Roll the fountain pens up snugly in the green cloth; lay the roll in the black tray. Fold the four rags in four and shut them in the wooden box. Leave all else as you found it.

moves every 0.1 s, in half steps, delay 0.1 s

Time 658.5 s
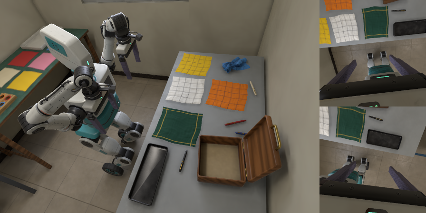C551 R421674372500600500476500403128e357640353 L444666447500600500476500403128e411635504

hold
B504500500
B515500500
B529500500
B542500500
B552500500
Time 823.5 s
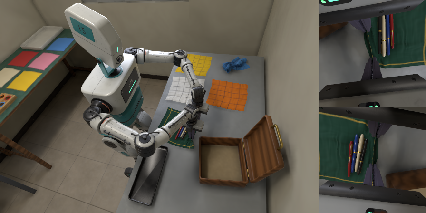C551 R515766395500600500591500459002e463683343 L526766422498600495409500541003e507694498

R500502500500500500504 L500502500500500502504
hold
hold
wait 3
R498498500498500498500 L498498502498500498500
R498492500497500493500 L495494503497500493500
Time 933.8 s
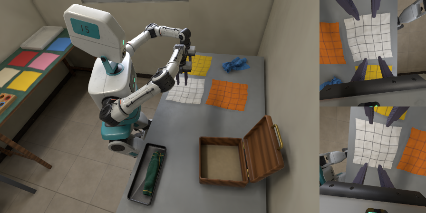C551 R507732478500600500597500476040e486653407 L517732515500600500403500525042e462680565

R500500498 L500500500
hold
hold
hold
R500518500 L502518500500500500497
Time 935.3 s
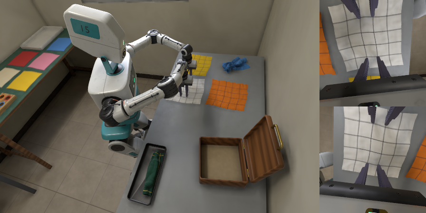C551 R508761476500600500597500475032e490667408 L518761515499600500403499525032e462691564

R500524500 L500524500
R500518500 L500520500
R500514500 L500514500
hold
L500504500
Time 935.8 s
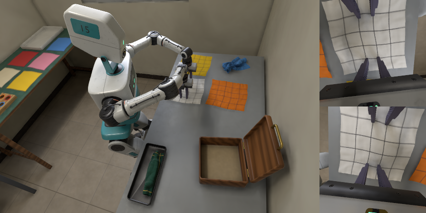C551 R508766476500600500597500475032e490671409 L518766515500600500403500525032e462694564

R502502500500500500495 L500504500500500500495
hold
hold
hold
hold
hold
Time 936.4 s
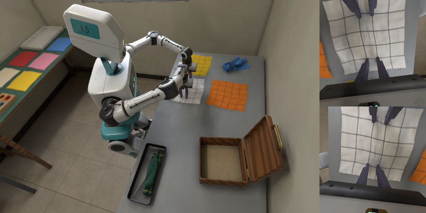C551 R508766476500600500597500475027e490671409 L518766515500600500403500525027e462694564

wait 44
R500502500500500500494 L500504500500500500494
hold
hold
hold
hold
hold
R500502500500500500494 L500504502500500500494
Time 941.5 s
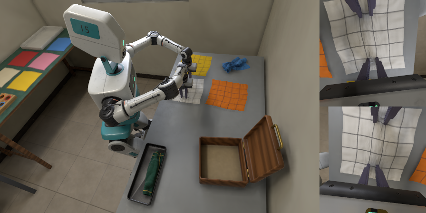C551 R508766476500600500597500476021e490671409 L518766515500600500403500525021e462694564

hold
hold
R502502500500500500495 L500504500500500502495
hold
R500502500500500500497 L500504500500500500497
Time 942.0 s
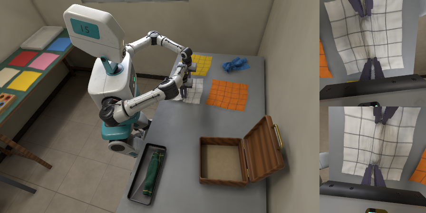C551 R508766476500600500597500476010e490671409 L518766515500600500403500525010e462694564

hold
R500502500500500500505 L500504502500500500505
hold
hold
L500504502500500500497
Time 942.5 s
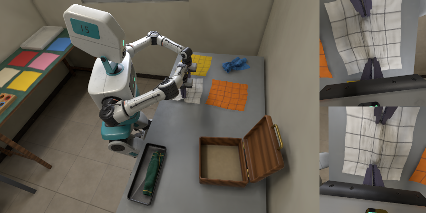C551 R508766477500600501597500476004e490671409 L518766515500600500403500525010e462694564

hold
hold
hold
L498504500500500502505
hold
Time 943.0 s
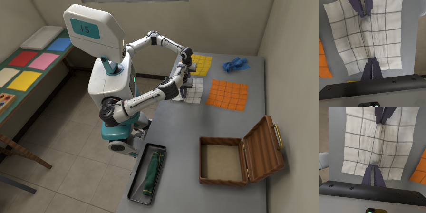C551 R508766477500600501597500476009e490671409 L518766515501600500403501525005e462694564

hold
L500504502
hold
hold
R500502500500500502497 L500504502502500500497
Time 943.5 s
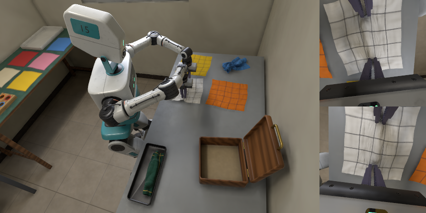C551 R508766477500600501597500476009e490671409 L518766515500600499403500525010e462694564

hold
hold
R502502500500500500505
hold
R500502500
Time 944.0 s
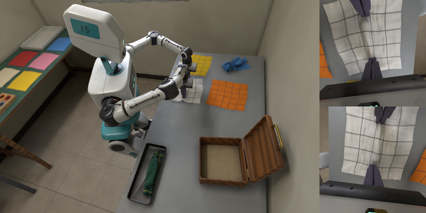C551 R508766476500600500597500475003e490671409 L518766515500600500403500525004e462694564

R500502500500500500495 L500504500500500500495
hold
hold
hold
hold
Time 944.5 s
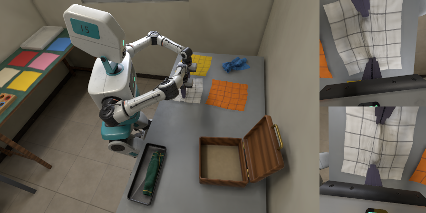C551 R508766476500600500597500475000e490671409 L518766515500600500403500525002e462694564

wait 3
R500496500
R500488500500500500520
R502480500
R502478500500500500540
R504480501500500500540
R504486501500500500538
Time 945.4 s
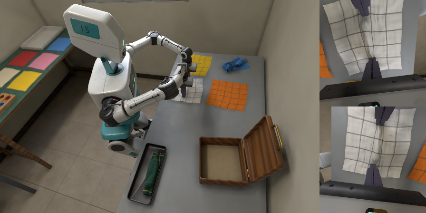C551 R508763476500600500597500475010e490669408 L518766515500600500403500525002e462694564

R504492501
R502498500e497490505
R500504500e497492505
R500508500e501504506
R500514500
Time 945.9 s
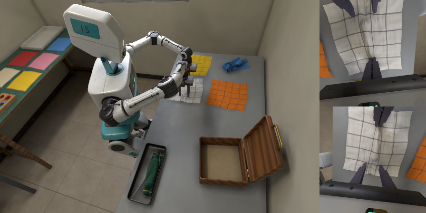C551 R509761476500600500597500475048e490667409 L518766515500600500403500525002e462694564

R502518500
R500520500
R500518500
R500514500
R500510500
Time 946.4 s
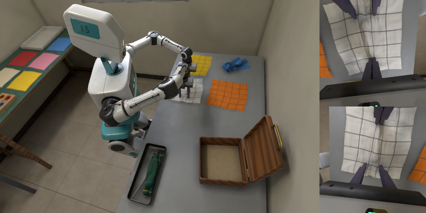C551 R509765476500600500597500475048e490670409 L518766515500600500403500525002e462694564

R500506500
hold
R500502500500500500495
hold
R502502500500500500495
R502502500500500500497
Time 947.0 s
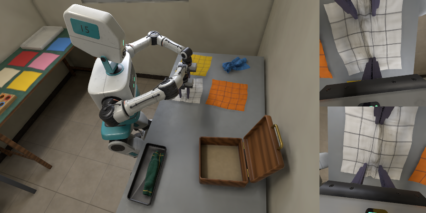C551 R509766476500600500597500475043e490671409 L518766515500600500403500525002e462694564

R500502500500500500490
R500502500500500500490
R500502500500500500505
hold
hold
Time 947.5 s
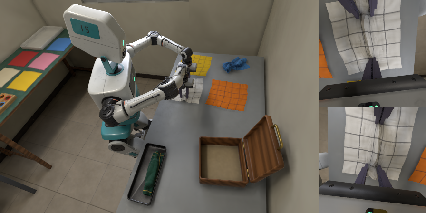C551 R509766477500600500597500475036e490671409 L518766515500600500403500525002e462694564

hold
R502502500500500500495
hold
hold
R500502500
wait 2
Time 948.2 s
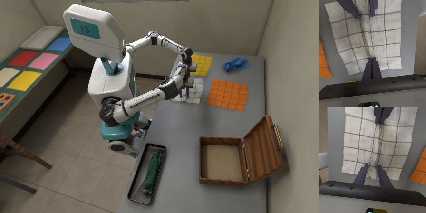C551 R509766477500600500597500475037e490671409 L518766515500600500403500525002e462694564

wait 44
R500502500500500500494
hold
hold
hold
R502502500500500500495
hold
